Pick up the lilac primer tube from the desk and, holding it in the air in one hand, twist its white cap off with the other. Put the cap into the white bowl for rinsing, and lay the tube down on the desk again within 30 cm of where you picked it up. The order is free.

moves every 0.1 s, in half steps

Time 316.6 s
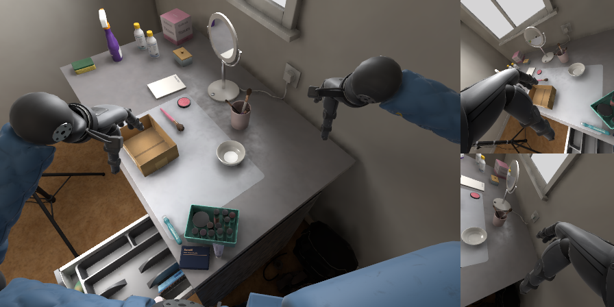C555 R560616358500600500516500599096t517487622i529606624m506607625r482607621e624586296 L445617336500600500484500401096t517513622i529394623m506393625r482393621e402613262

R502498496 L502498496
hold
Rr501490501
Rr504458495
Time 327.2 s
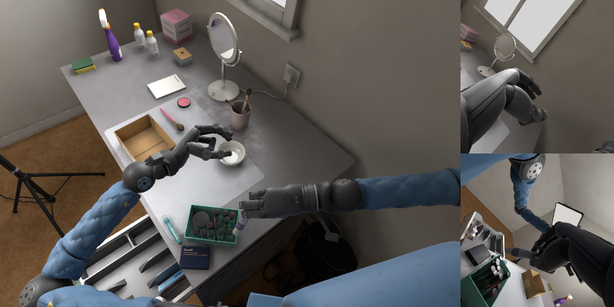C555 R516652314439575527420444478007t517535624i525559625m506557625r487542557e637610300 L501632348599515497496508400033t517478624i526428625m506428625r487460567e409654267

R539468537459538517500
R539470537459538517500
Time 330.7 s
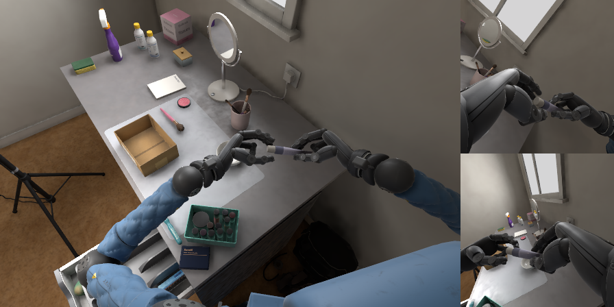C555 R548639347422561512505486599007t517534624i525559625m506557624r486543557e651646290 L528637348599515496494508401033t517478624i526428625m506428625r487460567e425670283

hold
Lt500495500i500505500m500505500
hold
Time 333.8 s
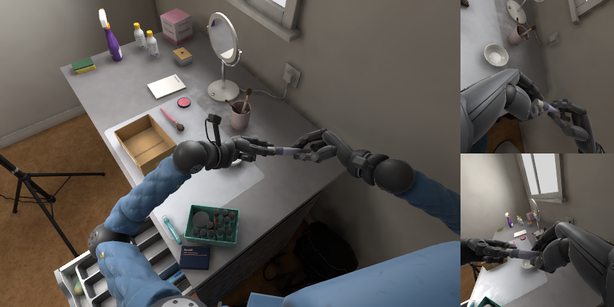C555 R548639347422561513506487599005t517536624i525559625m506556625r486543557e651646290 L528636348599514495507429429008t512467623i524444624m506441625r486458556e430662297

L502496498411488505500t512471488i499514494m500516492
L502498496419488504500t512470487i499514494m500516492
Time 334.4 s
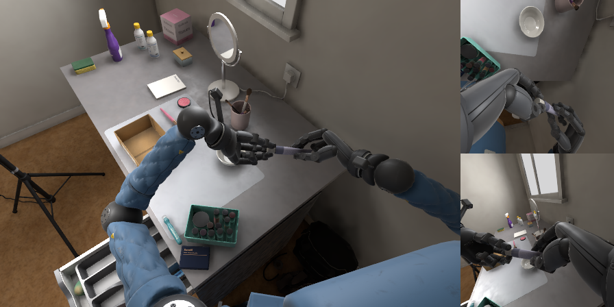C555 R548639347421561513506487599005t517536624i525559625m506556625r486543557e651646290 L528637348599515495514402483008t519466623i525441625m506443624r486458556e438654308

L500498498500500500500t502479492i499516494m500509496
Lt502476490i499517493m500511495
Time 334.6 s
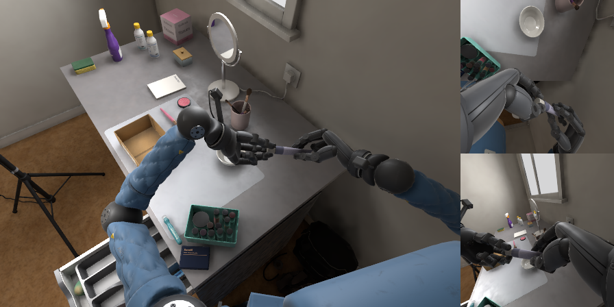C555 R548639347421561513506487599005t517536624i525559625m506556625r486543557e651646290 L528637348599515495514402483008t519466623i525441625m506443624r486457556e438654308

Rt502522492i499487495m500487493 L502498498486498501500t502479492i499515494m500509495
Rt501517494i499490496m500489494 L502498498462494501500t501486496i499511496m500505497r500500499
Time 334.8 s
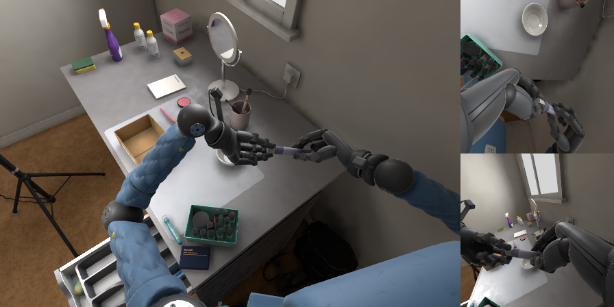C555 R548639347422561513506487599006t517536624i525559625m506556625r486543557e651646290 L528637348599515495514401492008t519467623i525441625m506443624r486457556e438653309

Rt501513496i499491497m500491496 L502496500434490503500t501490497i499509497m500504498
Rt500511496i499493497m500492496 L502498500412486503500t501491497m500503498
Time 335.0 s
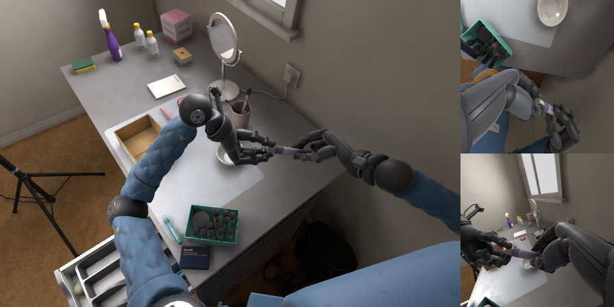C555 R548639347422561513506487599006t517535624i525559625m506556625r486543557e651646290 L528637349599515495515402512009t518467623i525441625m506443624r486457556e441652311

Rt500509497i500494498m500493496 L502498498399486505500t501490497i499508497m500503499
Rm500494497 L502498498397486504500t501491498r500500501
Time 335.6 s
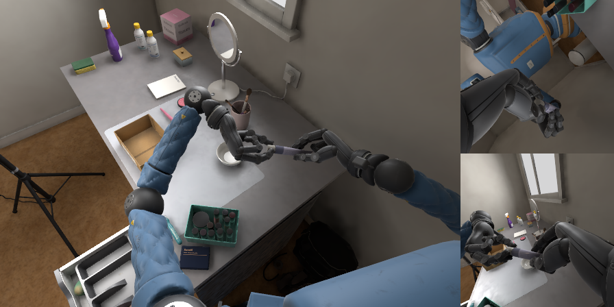C555 R548639347422561513506487599007t516534624i525559625m506556625r486543557e651646290 L528637349599515496508476597010t517468624i524442625m506442624r486457557e450653316

L502500498397486504500r500501501
L500500496397486504500t501493499i500505499m500501500
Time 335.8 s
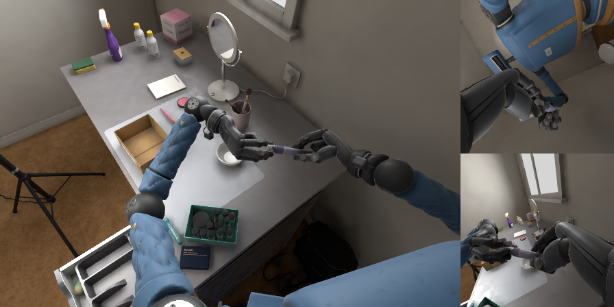C555 R548639348422561513506487599007t516534624i525559625m506556624r487542557e651646290 L528637349599514495501526597010t517469624i524442625m506442624r487458557e450657314

Rr500500501 L500500496397484504500r500500501
L500500496397484504500r500500501
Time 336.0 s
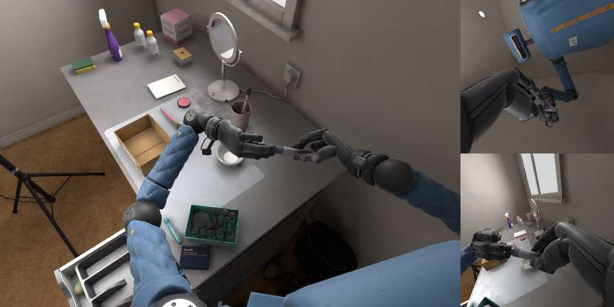C555 R548639347422561513506487599007t516534624i525559625m506556624r487542558e651646290 L528637349599515495495561579010t517469624i524442625m506442625r487458558e448661310

Rr500500501 L500500496397484504500
L502498496397484504500r500500501
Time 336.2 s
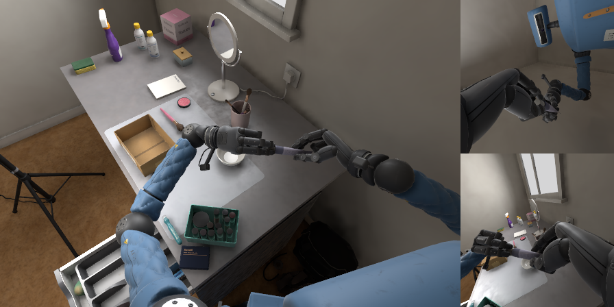C555 R548639347422561513506487599007t516534624i525559625m506556624r487542558e651646290 L527637349599515495490587549010t517469624i524442625m506442625r487458558e443666304

L502498496397484504500
L500500494397484504500
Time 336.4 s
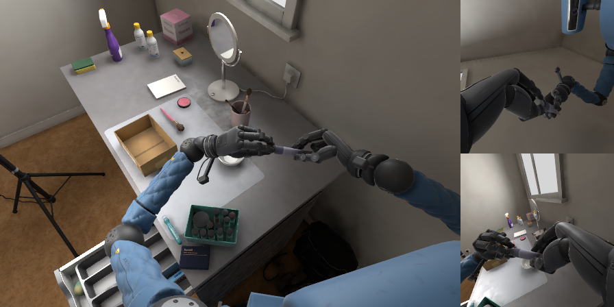C555 R548639347422561513506487599007t516534624i525559625m506556624r487542559e651646290 L527637349599514495486598511010t517469624i524442625m506442625r487458559e437669298

L500498494397484504500
L502498494397484504500
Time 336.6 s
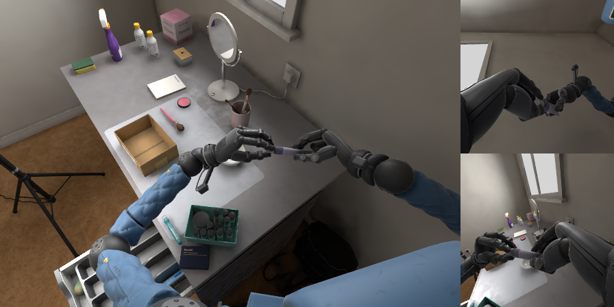C555 R548639347422561513506487599007t516534624i525559625m506556624r487542559e651646290 L527637348599514495485597480010t517469624i524442625m506442625r487458559e430668291

L502498494397484506500
L502496496397484506500
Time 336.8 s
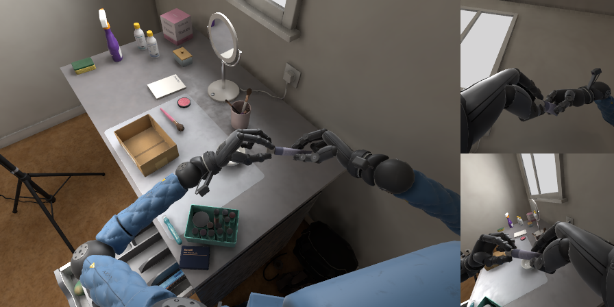C555 R548639347422561513506487599007t516534624i525559625m506556624r487542559e651646290 L527637348599514495485581443010t517469624i524442625m506442625r487458559e423664286

L502496496401484505500
L504496496410486503500
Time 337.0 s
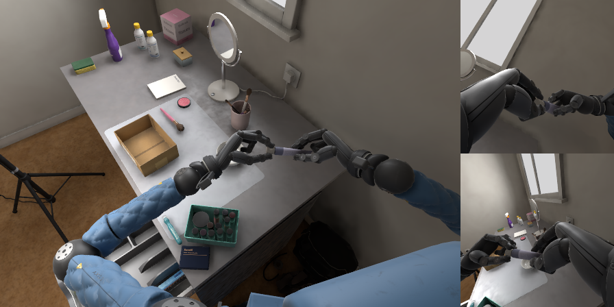C555 R548639347422561513506487599007t516534624i525559625m506556624r487542559e651646290 L527637348599514495489546412010t517469624i524442625m506442625r487458559e417657285

L504494498413486504500
L502494498415488506500
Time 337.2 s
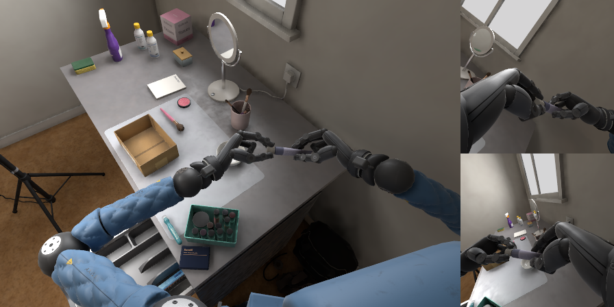C555 R548639347422561513506487599007t516534624i525559625m506556624r487542559e651646290 L528637348599513495494514401010t516469624i524442625m506442625r487458559e414648286

L500496498417488506500
L500496498417486506500
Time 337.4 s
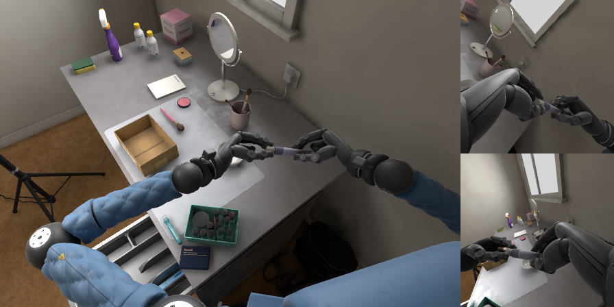C555 R548639347421561513506487599007t516534624i525559625m506556624r487542559e651646290 L527637348599514496499482402010t517469624i524442625m506442625r487458559e413639288

L502496498413488506500
L504494496417490504500e519468536
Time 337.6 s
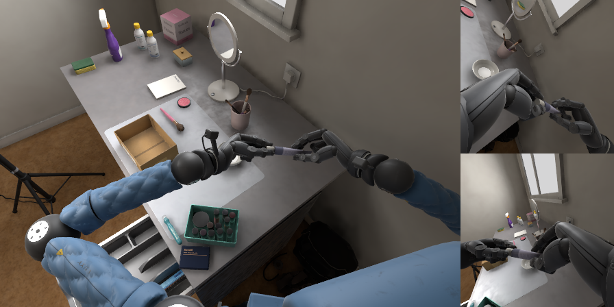C555 R548639347422561513506487599007t516534624i525559625m506556625r487542559e651646290 L527637348599514496503458409010t517469624i524442626m506442625r487458559e414634290

L504494496432492503500
L502496496452494502500
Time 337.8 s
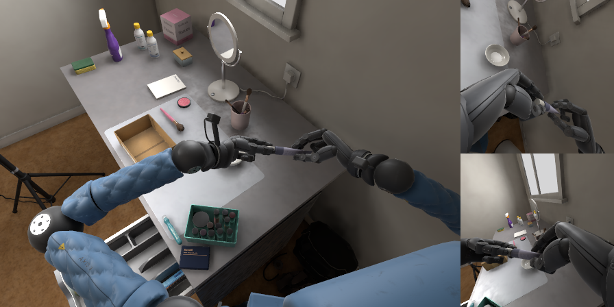C555 R548639347422561513506487599008t516534624i525558625m506556625r487542559e651646290 L527637348599514495506432427010t517469624i524442626m506442625r487458559e415631294

L498496498476496502500
Rt501507498m500496498r500500501 L494494498
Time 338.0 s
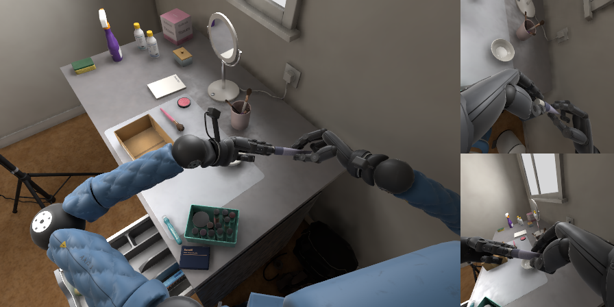C555 R548639347421561513506487599008t516534624i525558625m506556625r487542559e651646290 L527637348599515496508427432010t517468624i524442626m506442625r487458559e416631295

L490494497
L488496497
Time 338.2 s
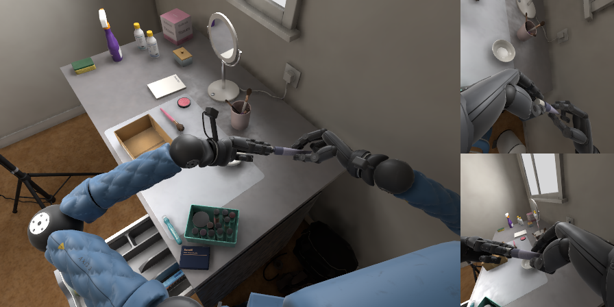C555 R548639347421561513506487599008t516533624i525558625m506556624r487542559e651646290 L526636348599515496508427432010t517469624i524442626m506442625r487458559e416630294

hold
hold
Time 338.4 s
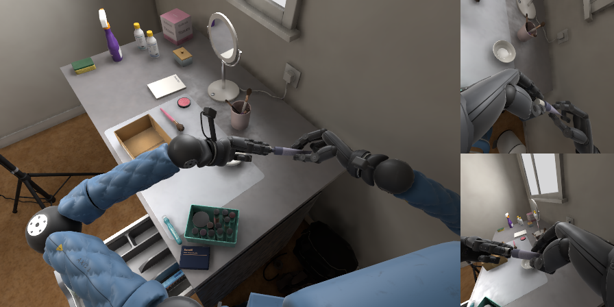C555 R548639347422561513506487599008t516533624i525558625m506556624r487542559e651646290 L525636348599515496508427432010t517469624i524442626m506442625r487458559e415630293

hold
L484494501
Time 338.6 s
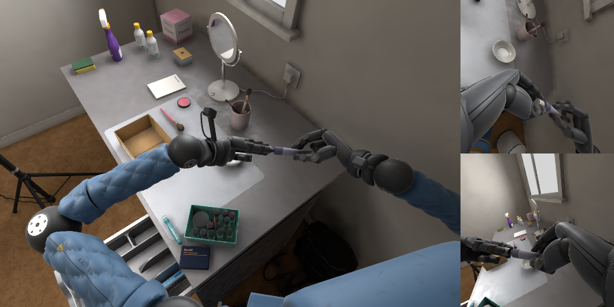C555 R548639347422561513506487599008t516533624i525558625m506556624r487542559e651646290 L525636348599515495508427432010t517469624i524442626m506442625r487458559e415630293

L466492505500500506500
L464496525502500526500
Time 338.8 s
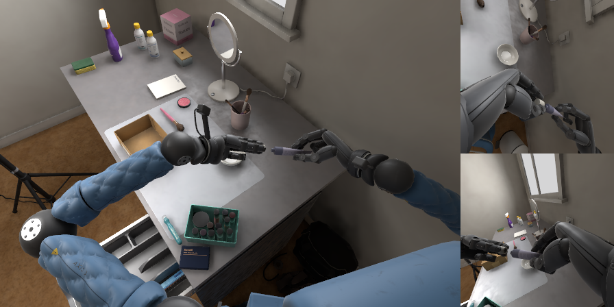C555 R548639347422561513506487599008t516533624i525558625m506556624r487542559e651646290 L520636350598519496511428432010t517469624i524442626m506442625r487458559e414630291

R500498498502498500500 L471502546503500544500
R498510498504496498500 L480510557502500556500
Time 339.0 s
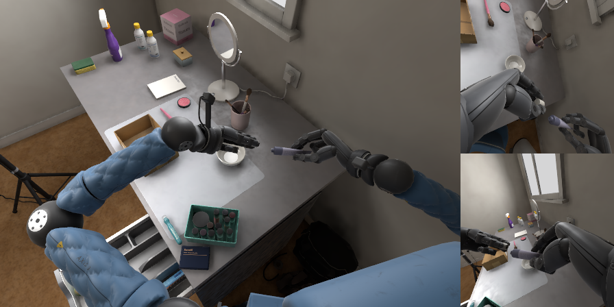C555 R548639348422561513505486599008t516533624i525558625m506556624r487542559e651646290 L517637356593537496525432431010t517469624i524442626m506442625r487458559e416628295

R494526498506494496500 L488516559502500560500
R486542495508488495500 L492522554502500554500e558472560
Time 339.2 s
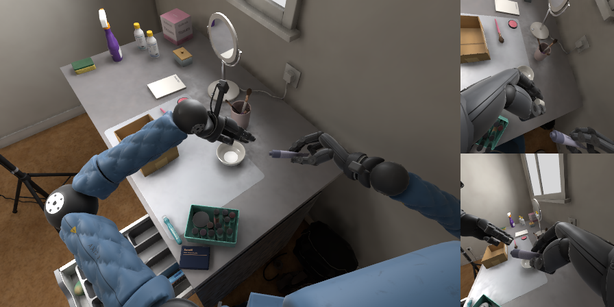C555 R547642347422561513503484599008t516533624i525558625m506556624r487542559e651647289 L515640361585553496536437431010t517469624i524442626m506442625r487458559e423625303

R480558495513484493500 L493526546505500546500
R476566496517482493500 L491534545504500548500
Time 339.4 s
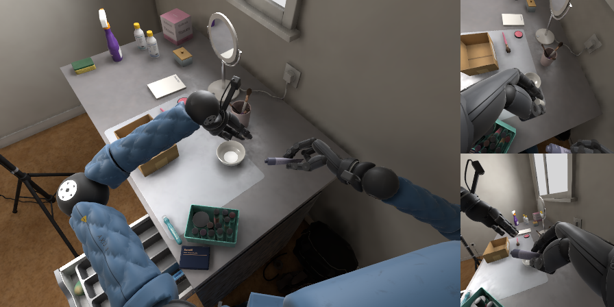C555 R544650347423564510495478597008t516533624i525558625m506556624r487542559e650651288 L513645368571570497549448430010t517469624i524442626m506442625r487458559e428622308

R474574496517482491500 L492542550502500552500
R476576496515484491500 L494550554502500554500
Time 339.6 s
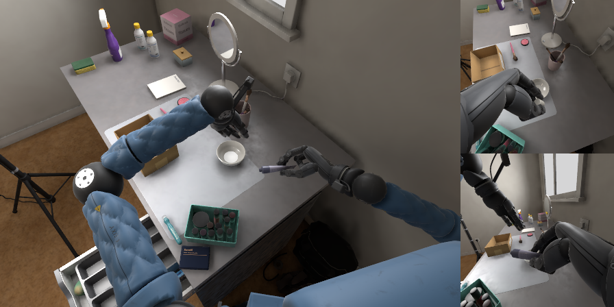C555 R542657347425565509489473596008t516533624i525558625m506556624r487542559e649655287 L512649372559580497556456430010t517469624i524442626m506442625r487458559e435621313

R480572495513486493500 L492556552504500552500
R484570495510488495500 L493554542505500544500
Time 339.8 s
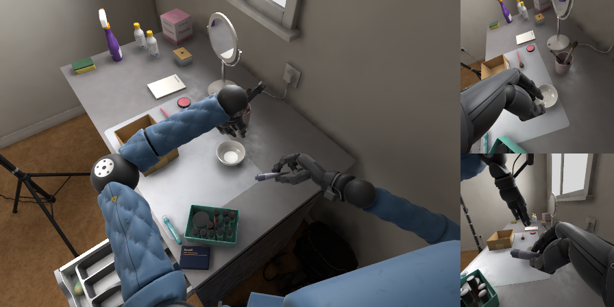C555 R539667347426567508481468593008t516533624i525558625m506556624r487542559e648658286 L510657380538592497565471429010t517469624i524442626m506442625r487458559e442620318

R486566495508490497500 L495550536503500538500
R490564497506492498500 L495560538503500540500e562504527
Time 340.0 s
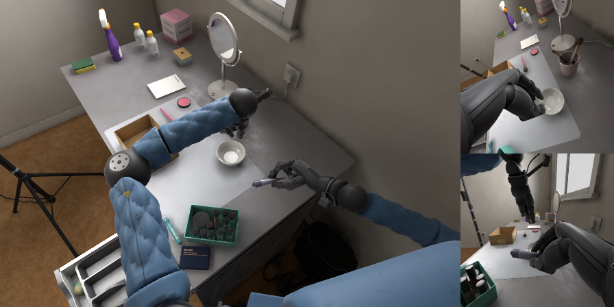C555 R537675346427568507478466591008t516533624i525558625m506556624r487542559e647662285 L509663384524597498568481429010t517469624i524442626m506442625r487458559e448620321

R494564498504494498500 L495574542503500542500t502494498e572512527
R496560498504498498500 L495580536503500536500e565526521
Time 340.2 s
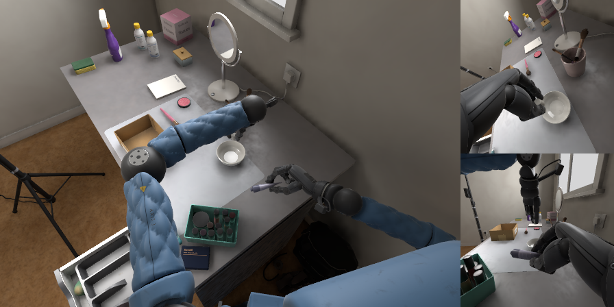C555 R537683346427568507476465590008t516533624i525558625m506556624r487542559e646665283 L508672389509600499570493429010t517469624i524442626m506442625r487458559e456621323

R496556498502498498500 L496582522504500524500e547536514
R498554496 L497582508503500512500e529540508
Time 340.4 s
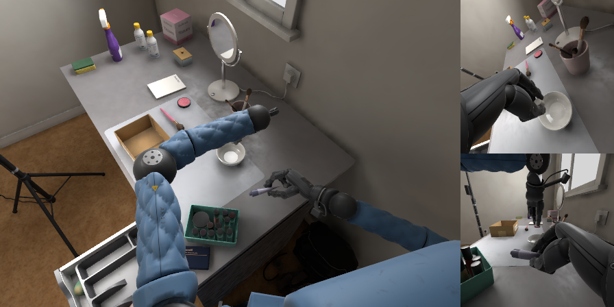C555 R537689346427569507475464590008t516533624i525558625m506556624r487542559e645668282 L507682391501600500570499429010t518469624i524442626m506442625r487458559e461625325

R500552498e487534483 L500576500e520538503
R500542498e485532481 L500558498
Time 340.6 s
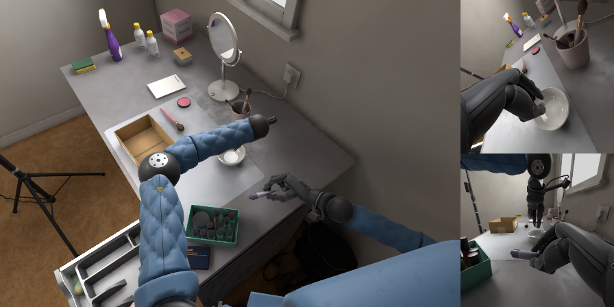C555 R537695346428569507475465590008t516533624i525558625m506556624r487542559e644672280 L507690391500600500570500429010t518469624i524442626m506442625r487458559e463629325

R500526498e489520487 L500538498
R500512498e494510496 L500518498
